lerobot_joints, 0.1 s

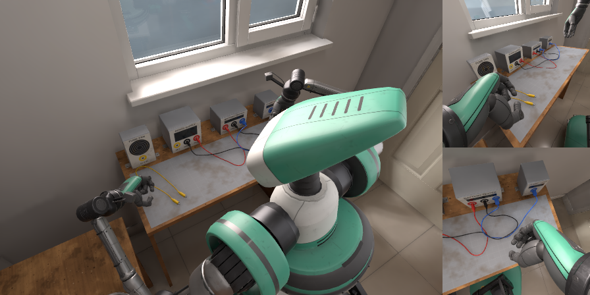R joints 121 92 -93 127 -88 91 -82, 419 -312 930, -9 55 -83, 48 -70 -52, 13, tips 15 33 124, 21 61 125, 4 61 125, -13 61 121, -28 63 109. L joints 27 38 14 112 91 -95 -7, 457 236 903, -21 -49 -84, -76 63 -17, 6, tips 17 -32 106, 18 -62 108, 6 -43 74, -10 -41 66, -21 -39 60. Torso joints 157. Base. Camera -48 397 1648, 51 -47 -73, -67 -75 2
{"right_j1.pos": 121.5, "right_j2.pos": 92.3, "right_j3.pos": -92.6, "right_j4.pos": 126.7, "right_j5.pos": -87.8, "right_j6.pos": 91.5, "right_j7.pos": -82.0, "right_grip.pos": 14, "right_thumb_x.pos": 15.0, "right_thumb_y.pos": 32.6, "right_thumb_z.pos": 124.3, "right_index_x.pos": 20.7, "right_index_y.pos": 60.7, "right_index_z.pos": 125.4, "right_middle_x.pos": 3.8, "right_middle_y.pos": 60.8, "right_middle_z.pos": 125.1, "right_ring_x.pos": -12.9, "right_ring_y.pos": 61.3, "right_ring_z.pos": 121.4, "right_little_x.pos": -27.9, "right_little_y.pos": 63.4, "right_little_z.pos": 109.4, "left_j1.pos": 27.4, "left_j2.pos": 38.3, "left_j3.pos": 13.6, "left_j4.pos": 112.2, "left_j5.pos": 91.5, "left_j6.pos": -95.1, "left_j7.pos": -7.1, "left_grip.pos": 6, "left_thumb_x.pos": 17.4, "left_thumb_y.pos": -31.9, "left_thumb_z.pos": 106.4, "left_index_x.pos": 18.2, "left_index_y.pos": -61.5, "left_index_z.pos": 107.9, "left_middle_x.pos": 6.2, "left_middle_y.pos": -43.5, "left_middle_z.pos": 74.0, "left_ring_x.pos": -9.7, "left_ring_y.pos": -40.6, "left_ring_z.pos": 66.0, "left_little_x.pos": -21.2, "left_little_y.pos": -39.4, "left_little_z.pos": 59.8, "t1.pos": 156.8, "forward.pos": 0.0, "left.pos": 0.0, "turn_left.pos": 0.0}

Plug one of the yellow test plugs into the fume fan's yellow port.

{"right_j1.pos": 121.4, "right_j2.pos": 92.4, "right_j3.pos": -92.6, "right_j4.pos": 126.7, "right_j5.pos": -87.8, "right_j6.pos": 91.5, "right_j7.pos": -82.0, "right_grip.pos": 13, "right_thumb_x.pos": 14.5, "right_thumb_y.pos": 32.6, "right_thumb_z.pos": 124.3, "right_index_x.pos": 20.7, "right_index_y.pos": 60.6, "right_index_z.pos": 125.4, "right_middle_x.pos": 4.4, "right_middle_y.pos": 61.0, "right_middle_z.pos": 124.8, "right_ring_x.pos": -12.9, "right_ring_y.pos": 61.5, "right_ring_z.pos": 121.5, "right_little_x.pos": -27.8, "right_little_y.pos": 63.5, "right_little_z.pos": 109.4, "left_j1.pos": 32.8, "left_j2.pos": 38.2, "left_j3.pos": 5.5, "left_j4.pos": 108.5, "left_j5.pos": 91.2, "left_j6.pos": -97.0, "left_j7.pos": -12.8, "left_grip.pos": 6, "left_thumb_x.pos": 17.4, "left_thumb_y.pos": -31.7, "left_thumb_z.pos": 106.5, "left_index_x.pos": 18.1, "left_index_y.pos": -61.7, "left_index_z.pos": 107.9, "left_middle_x.pos": 5.4, "left_middle_y.pos": -43.5, "left_middle_z.pos": 74.2, "left_ring_x.pos": -9.8, "left_ring_y.pos": -40.9, "left_ring_z.pos": 66.1, "left_little_x.pos": -20.7, "left_little_y.pos": -39.4, "left_little_z.pos": 59.8, "t1.pos": 156.8, "forward.pos": 0.0, "left.pos": 0.0, "turn_left.pos": 0.0}
